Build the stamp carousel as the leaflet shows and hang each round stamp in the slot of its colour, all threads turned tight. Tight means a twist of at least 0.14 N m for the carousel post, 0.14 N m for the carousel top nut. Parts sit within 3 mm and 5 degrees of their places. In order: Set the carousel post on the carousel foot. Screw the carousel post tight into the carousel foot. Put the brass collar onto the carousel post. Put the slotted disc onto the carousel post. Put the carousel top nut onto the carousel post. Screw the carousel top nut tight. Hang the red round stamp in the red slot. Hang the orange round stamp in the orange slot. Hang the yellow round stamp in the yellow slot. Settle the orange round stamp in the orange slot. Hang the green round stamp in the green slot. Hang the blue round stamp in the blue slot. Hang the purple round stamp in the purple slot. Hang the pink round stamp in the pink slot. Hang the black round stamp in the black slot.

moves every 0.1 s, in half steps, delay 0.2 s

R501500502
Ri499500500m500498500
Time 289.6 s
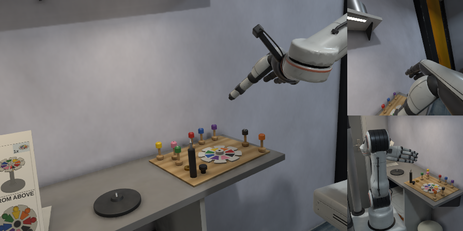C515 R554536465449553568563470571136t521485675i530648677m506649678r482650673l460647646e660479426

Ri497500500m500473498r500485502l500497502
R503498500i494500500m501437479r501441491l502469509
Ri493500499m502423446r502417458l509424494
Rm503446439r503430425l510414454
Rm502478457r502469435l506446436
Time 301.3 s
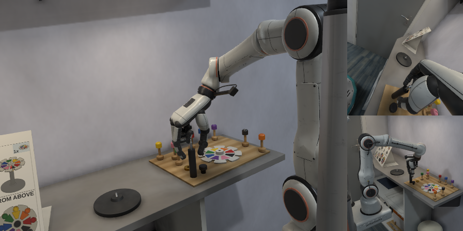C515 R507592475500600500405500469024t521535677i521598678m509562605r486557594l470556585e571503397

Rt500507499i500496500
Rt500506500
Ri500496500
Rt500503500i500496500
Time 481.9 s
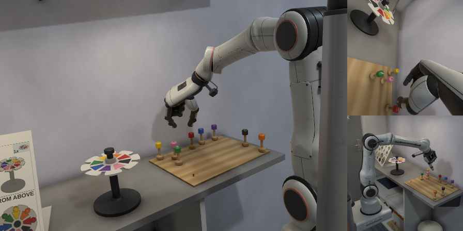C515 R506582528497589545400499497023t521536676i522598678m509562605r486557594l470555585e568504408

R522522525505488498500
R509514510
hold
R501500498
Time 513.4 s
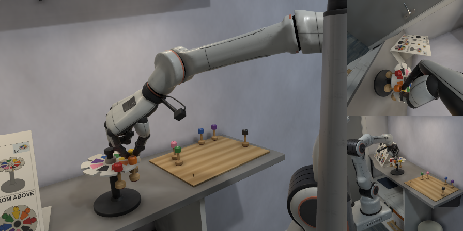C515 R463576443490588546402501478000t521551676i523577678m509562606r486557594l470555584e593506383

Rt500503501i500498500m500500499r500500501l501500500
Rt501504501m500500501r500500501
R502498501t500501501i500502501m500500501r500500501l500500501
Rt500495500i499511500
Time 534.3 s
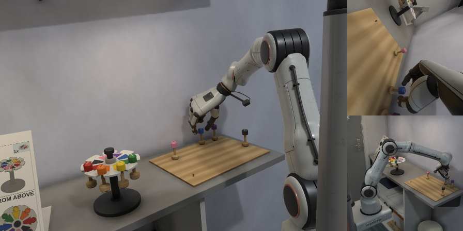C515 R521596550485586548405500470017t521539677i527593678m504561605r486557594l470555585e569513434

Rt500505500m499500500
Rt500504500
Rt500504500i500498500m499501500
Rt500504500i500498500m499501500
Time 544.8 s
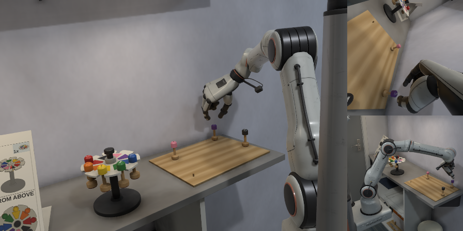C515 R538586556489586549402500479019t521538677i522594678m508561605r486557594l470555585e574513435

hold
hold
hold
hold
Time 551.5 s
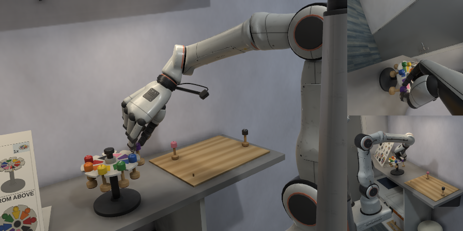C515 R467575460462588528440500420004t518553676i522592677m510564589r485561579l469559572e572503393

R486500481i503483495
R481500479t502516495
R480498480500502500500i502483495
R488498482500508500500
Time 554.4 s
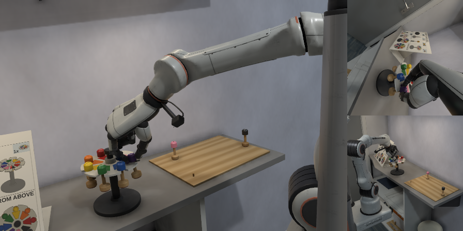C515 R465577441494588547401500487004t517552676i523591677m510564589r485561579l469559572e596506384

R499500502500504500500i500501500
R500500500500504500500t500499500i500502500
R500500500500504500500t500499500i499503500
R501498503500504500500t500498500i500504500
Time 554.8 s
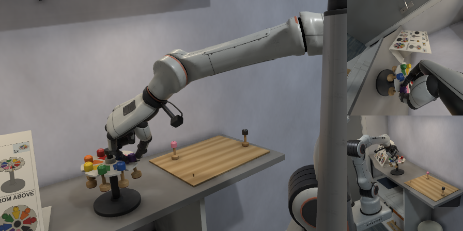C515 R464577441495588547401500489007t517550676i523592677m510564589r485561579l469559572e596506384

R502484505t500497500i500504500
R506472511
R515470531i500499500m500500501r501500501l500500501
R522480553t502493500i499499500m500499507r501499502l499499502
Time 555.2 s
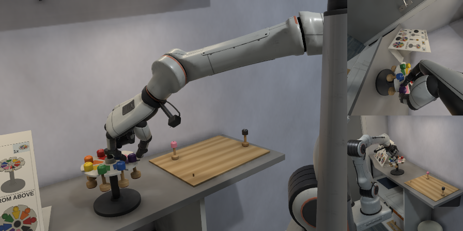C515 R465575442496588547400500491012t517547676i523596677m510564589r485561579l469559572e596506384

R531496575t503492501i499499501m500497510r501497509l500497508
R535510590500502500500t503493501i499499501m499498511r500498506l500498505
R537516595m499500508r499499504l502498508
R538518597t501499500m499501506r500498505l502499506
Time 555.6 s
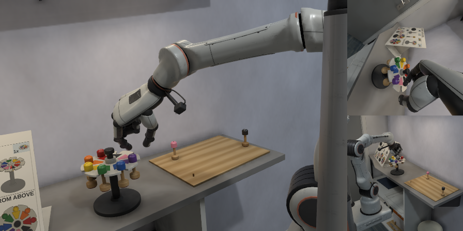C515 R470573455495588547400500491017t519540677i522596678m510561597r487558585l468557577e592506380

R541518601503502499500t501500500l502499504
R540518598m500500502r500499504l501500502
R540518598r499500503l500500501
R539518596503502499500m500500501r499501502
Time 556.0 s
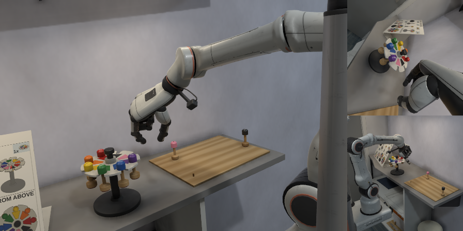C515 R479577479496588546400500492019t521539677i522595678m509562604r486556591l470555584e583504381

R541520596
R539520596504504500500r500501501
R534518582
R527518564
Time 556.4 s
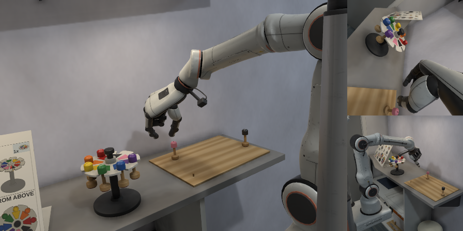C515 R487581501496588547400500493019t521539677i522595678m509561605r486557593l469555585e574503391

R518520543
R510518522
R504510506
hold
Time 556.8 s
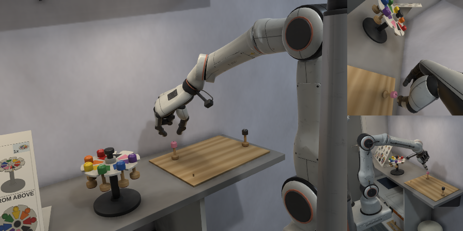C515 R492586511497588548400500494019t521539677i522595678m509561605r486557594l469555585e570503397

hold
hold
R500510504
R502524510
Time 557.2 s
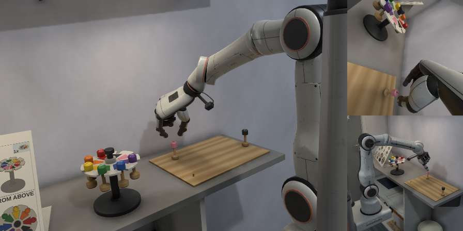C515 R492586511497587548400500494019t521539677i522595678m509561605r486557594l469555585e570503397

R503536512
R501536512
R501532507
R503522503
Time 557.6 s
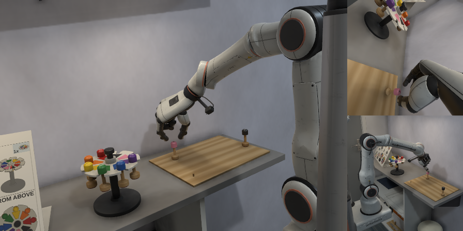C515 R492593514497588548400500494019t521539677i522595678m509561605r486557594l469555585e568503401

R503510499
hold
hold
hold
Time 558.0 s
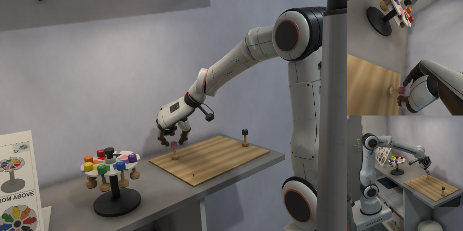C515 R492596514497588548400500494019t521539677i522595678m509561605r486557594l469555585e568503402

hold
hold
hold
R502498501
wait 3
Rt500506500i499496500
hold
Rt500506500i500495500
Rt500505500i500495500
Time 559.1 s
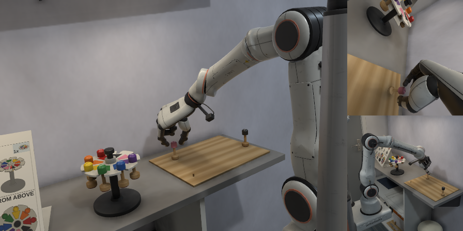C515 R492596514497587548400500494015t521541677i522593678m509561605r486557594l469555585e568503402

Rt500505500i500495500
Rt500505500i500494500
Rt501504499i501496499r500500499
Rt501509497i501490497m500500497r500500496l501501497
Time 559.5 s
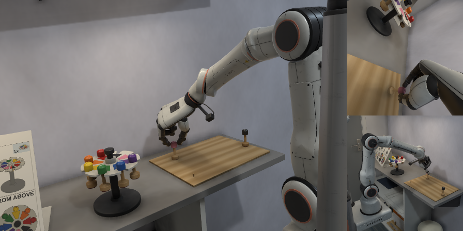C515 R492596514497587548400500494008t521547677i522589679m509562605r486557594l469555585e568503402

Rt501515495i502486495m500500495l501501496
Rt501515495i502486495r500500496
R502492496t501516495i502485495m500500495r500500496l501501496
R501478494500496500500m500500496r500500496
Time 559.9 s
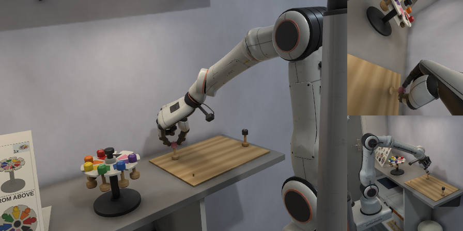C515 R492596514497587548400500494006t521548677i522587678m509562601r486557590l470556581e568503402

R494464478500488500500m500500496r500501496l501501497
R489462456500478500500m500500496r500501496l500501497
R481464433498468499500
R477466418498458499500m500500496r500501496l500501497
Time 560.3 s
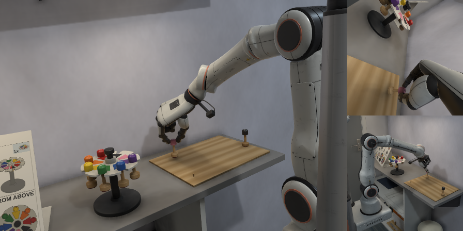C515 R490590509493587548401500485006t521548677i522587678m509562596r486558585l470558577e569503399

R473470412498454499500m500500496l500501497
R471470411496452498500
R473470412495454498500m500501497r499502498l500501498
R473470412494454499500
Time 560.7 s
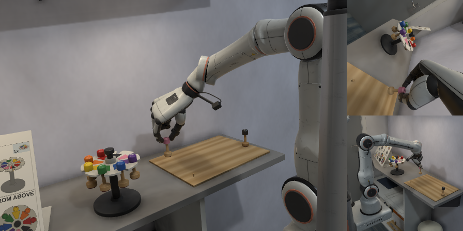C515 R484584493480587545410501457006t521548677i522587678m509562592r486559581l469559574e572503393

R470472415496454500500
R467474420496460498500
R464480428495468498500
R462486442496478500500
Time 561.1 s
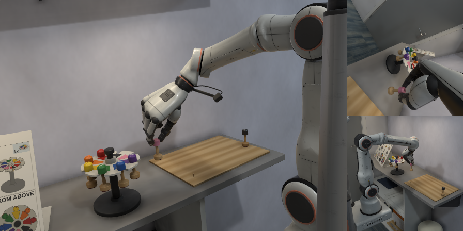C515 R477578473466587535429501429006t521548676i522587678m509563590r486560580l469560572e573503392

R466494457496488500500
R473496471
R483498484
hold
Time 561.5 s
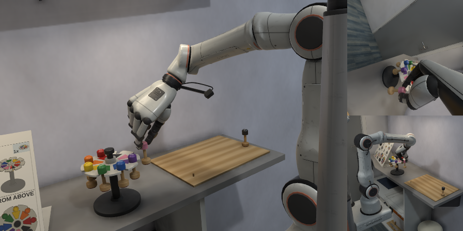C515 R469575461463588529440501420006t521548676i522587678m509563590r486560580l469560572e573503393

hold
hold
hold
R490500493t502518495i503482495r500501499
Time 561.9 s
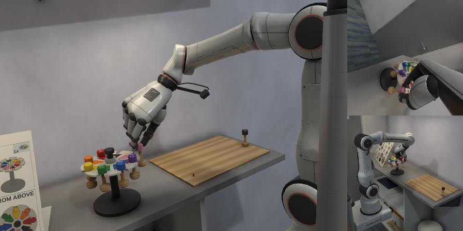C515 R468575460463588528440500420006t521548676i522587678m509563590r486560580l469560572e572503393

R480500487t502520494i503480494
R477500483t502521494m500501499
R479500482
R484500482
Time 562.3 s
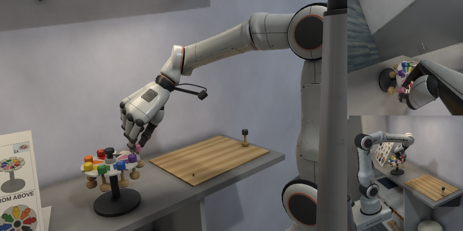C515 R464575458463589528440500420006t521548677i522587678m509563589r486561579l469560572e572503394

R488498484501506503500
R497498486501516503500
R505498483500522500500
R507498479499528502500
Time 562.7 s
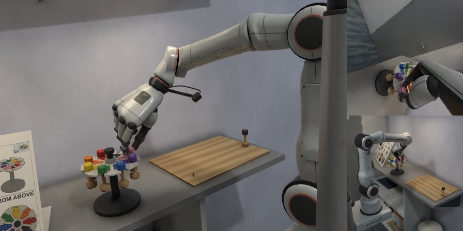C515 R461576455464588530437500423007t521548677i522587678m509564589r486561579l469560572e574503391

R506498476501532503500
R506498476502534501500
R504498476500534500500
R501498477499536502500
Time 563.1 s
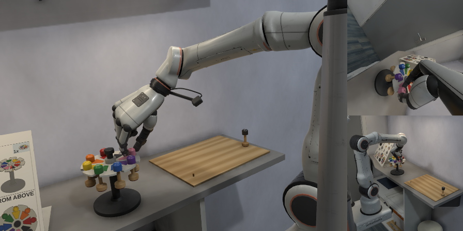C515 R463576451473588538419501441007t520548677i522587678m509564588r486561579l469560572e582504385

R501498477501536503500
R500498476501532503500
R497498477501532503500
R495498481501532503500t504521493
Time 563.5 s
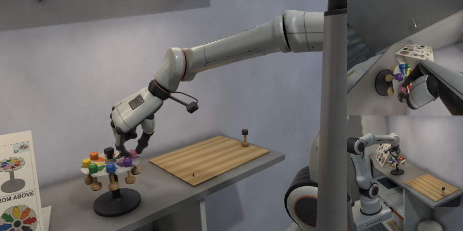C515 R464576447483589543408501462007t520548677i522587678m509564588r486561579l469560572e591505382

R495498482501528503500
R495500487501520503500
R496502494501512503500
R496502498
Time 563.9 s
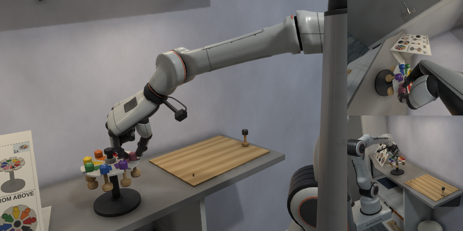C515 R464576443492589546401500483007t521547677i522586678m509564588r486561579l469560572e594506384

R498500499
hold
hold
hold
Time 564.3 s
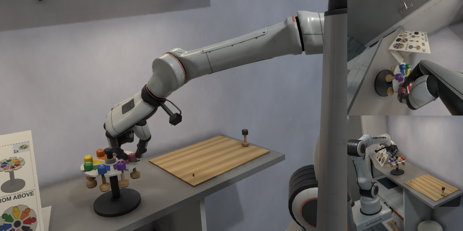C515 R463576442494588546401500487007t521547677i522586678m509564588r486561579l469560572e595506384

R498500504500502500500t502512497i502490497
Rt500501500i500499500
R499500502500502500500t500499500i500501500
R500500500500504500500t500499500i499502500
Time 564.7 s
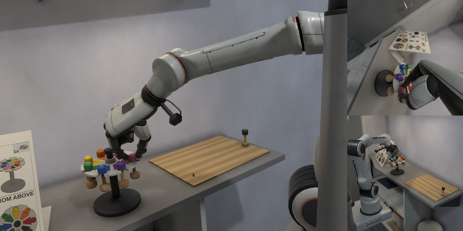C515 R463577442494588546401500488008t521545677i522586678m509564588r486561579l469560572e594506384

Rt500499500i499502500
R501496503500504500500t500498500i499503500
R504482506t501493499i500507500m500500503r500499502l500499502
R509470508m500498509r500497509l501497507
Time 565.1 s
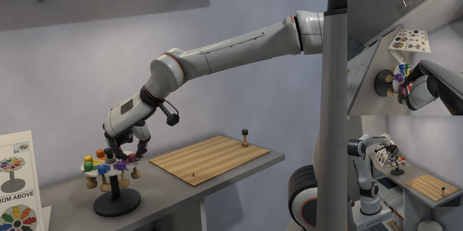C515 R463577442495588546401500490012t520543677i522588678m509564589r486561579l469560572e594506385

R524468526500504500500t501496500i500504500m500495509r500499507l501498505
R537476545500508500500m499500507r500499504l501498508
R553490564500510500500t500501500m499501506r500500503l501499506
R565504576500512500500m500501506l501499505
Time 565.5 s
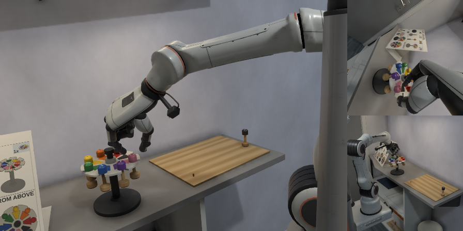C515 R466571446497588547400500493019t521537677i522595678m509561597r486559587l469557578e596506382

R567510582501512498500m500499505r500500503
R569510582503512499500m500500503r500500503l500500502
R569510582503514499500m500500502r500500503
R570510581501514498500
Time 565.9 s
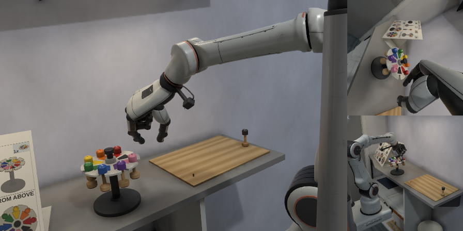C515 R482572465500589546400499502019t521538677i522595678m509561604r486558590l470556584e595507375

R572512580501514498500r500499502
R576512581502514496500
R577512578502514496500
R577512573503514499500
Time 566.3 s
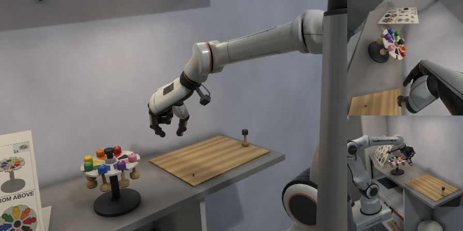C515 R498574482505589546401499512019t521538677i522595678m509561605r486557593l469556585e588507371

R578510571503514499500
R581512570502514496500
R584512567502514496500
R588512564502514496500
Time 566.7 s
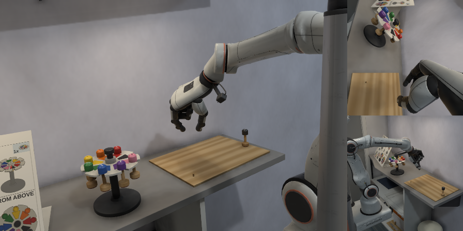C515 R515577498509589545402499522019t521538677i522595678m509561605r486557593l469556585e581505372

R588512563502514496500
R589512561501514498500
R589512556503514499500
R592514555503516497500
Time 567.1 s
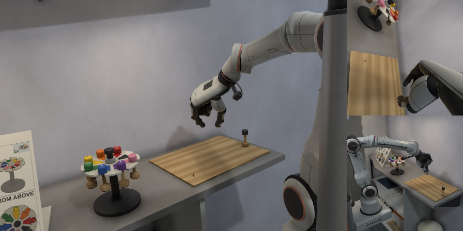C515 R534579512514589544405499531019t521538677i522595678m509561605r486557593l469556585e575504378

R590512554502516496500
R587512556501514498500
R577514549501512498500
R566516540502510496500
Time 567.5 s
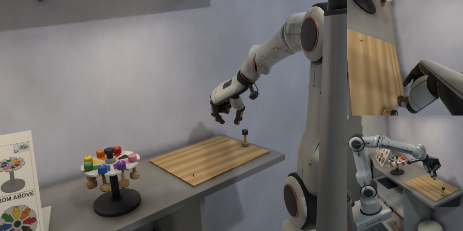C515 R554582524518588543409499541019t521538677i522595678m509561605r486557593l469556585e572503386

R542516525502506496500
R519518511
R507510503
R500504500501502498500
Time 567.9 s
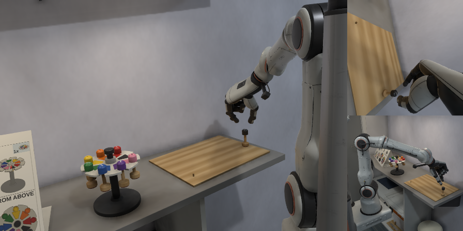C515 R564586530521588542411500545019t521538677i522595678m509561605r486557593l469556585e572503393

hold
hold
hold
hold
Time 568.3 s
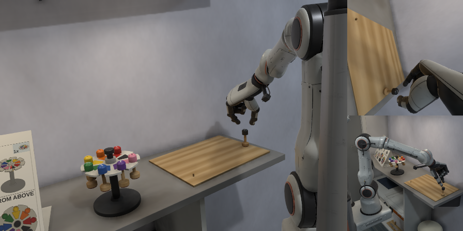C515 R564586530522588542411500546019t521538677i522595678m509561605r486557593l469556585e572503393

R503510503
R502524510
R504536511
R503540508
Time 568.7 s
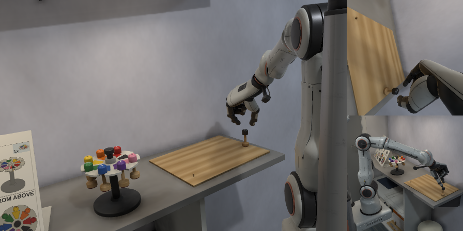C515 R565589531522588542411500546019t521538677i522595678m509561605r486557593l469556585e572503395

R502532505
R499520502
R501510498
hold
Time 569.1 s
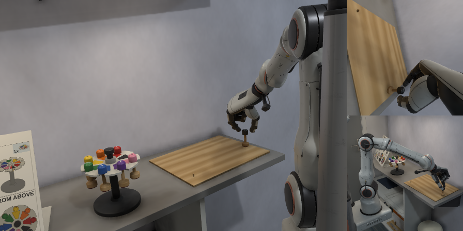C515 R565596533522588542411500546019t521538677i522595678m509561605r486557593l469556585e573503398

hold
hold
Rt500505500i500494500
hold
Rt500505500i500494500
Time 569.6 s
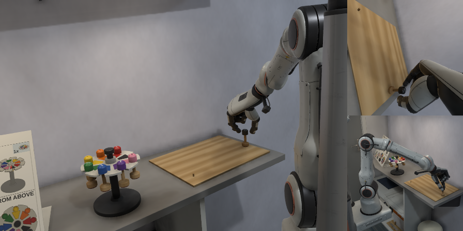C515 R565597532522588542411500546017t521539677i522594678m509561605r486557593l469556585e573503398

Rt500504500i500494500
Rt500504500i501494500
Rt500504500i500496500
Rt500505499i501494498m500500499l501500499
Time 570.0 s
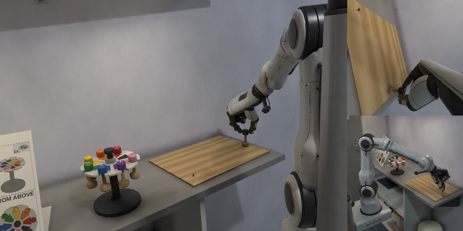C515 R565597533522588542411500546009t522544677i522587679m509561605r486557593l469556585e573503398

Rt501510497i502489496m500500496r500500496l501500496
Rt501515495i502484494m500499495
Rm500500495r500500496l501501496
R496490498500498500500t501516495i502485495m500500495r500500496l501501496
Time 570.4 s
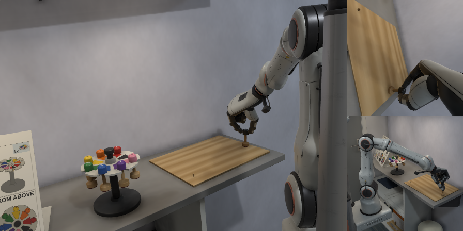C515 R565597532522588542411500546007t522545677i522585678m509561601r486557590l470556581e573503398

R493476495m500500495r500500496
R479468482500490500500m500500496r500501496l500501497
R460472467500480500500m500500496r500501496l500501497
R442476453500472500500m500500496r499501496l500501497
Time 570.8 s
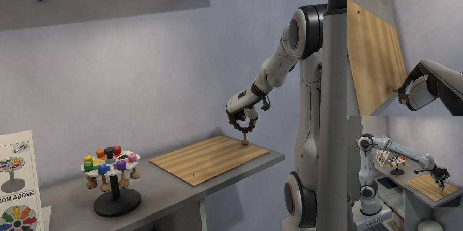C515 R562592530520588543409500541007t521546676i522585678m509562595r486557585l470558577e573503396

R431482444499468502500m500500496r499501496l500501497
R422484440499464502500m500501496l500501497
R420486439497462501500
R420486439497462501500m500502498r500502499
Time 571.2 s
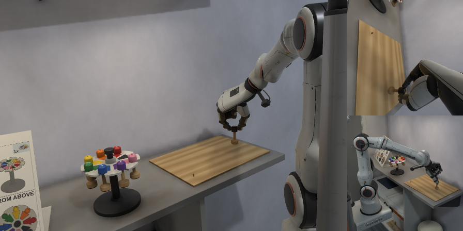C515 R545588518509587548401500517007t521546676i522585678m510562590r486558581l469559573e572503388

R420484439497462501500
R420484439497462501500
R420486439497462503500r499502499
R420486439497462503500
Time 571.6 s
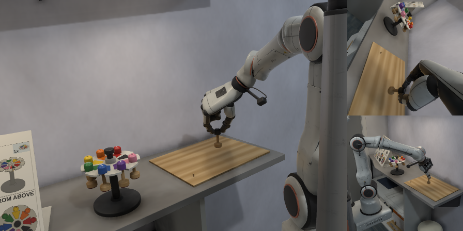C515 R527585504495588548401501488008t521546676i522585678m510564589r486560580l469559573e573503383

R422484440497462501500
R419484441497460501500
R421486441495462502500
R419486441495462502500
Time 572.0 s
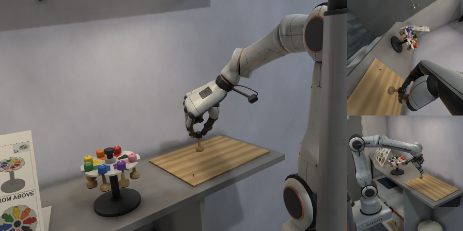C515 R511582493484588546407502464008t521546676i522585678m510564589r485561580l469559572e575503382

R419486441497460503500
R417484440497460503500
R419484441497462501500
R420486443497464501500
